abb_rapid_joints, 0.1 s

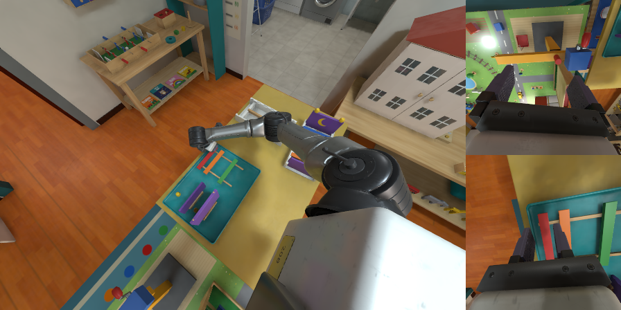R joints 39 39 -58 89 -143 98 131, 504 -321 82, -1 -35 -94, -100 3 0, 35. L joints 12 78 -10 134 -99 94 29, 349 383 329, 8 -5 -100, -28 -96 2, 94. Torso joints 427. Base. Head -57 64. Camera 194 -51 795, 24 -36 -90, -84 -55 0
T_ROB_R: MoveAbsJ [38.6,39.2,-58.0,88.8,-142.6,98.0,131.4], vmax, fine, tool0;
T_ROB_R: g_MoveTo 35.0;
T_ROB_L: MoveAbsJ [11.6,77.9,-9.6,133.9,-98.6,94.4,29.1], vmax, fine, tool0;
T_ROB_L: g_MoveTo 94.0;
Set_torso [427.3];
Set_base [0.0,0.0,0.0];
Set_head [-56.9,64.4];

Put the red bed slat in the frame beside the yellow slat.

T_ROB_R: MoveAbsJ [38.2,38.5,-58.3,87.4,-143.2,96.8,131.4], vmax, fine, tool0;
T_ROB_L: MoveAbsJ [11.5,78.0,-9.6,133.9,-98.6,94.3,29.0], vmax, fine, tool0;
Set_base [0.1,0.0,0.0];
Set_head [-56.8,64.4];
